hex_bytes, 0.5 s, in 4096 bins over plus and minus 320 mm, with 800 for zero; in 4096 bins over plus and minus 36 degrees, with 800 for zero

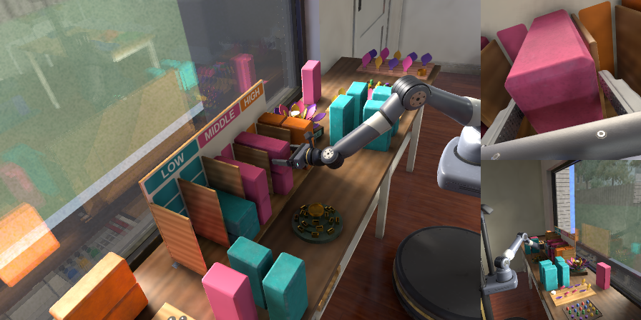R 28 888 1185, -81 22 55, 56 -1 83, 89. Base. Camera 1094, -9 60 80, 99 16 0

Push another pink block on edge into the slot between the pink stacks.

80C7FD79D800800800303800800800
